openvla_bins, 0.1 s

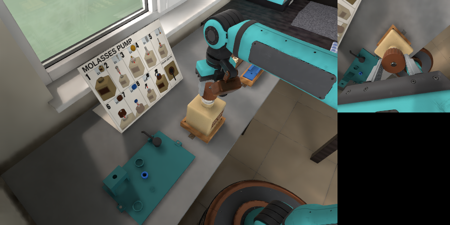R 143 -78 710, 0 61 79, 96 -22 17, 56. Camera 725, 0 -61 -79

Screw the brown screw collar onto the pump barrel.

128 132 133 128 128 128 107
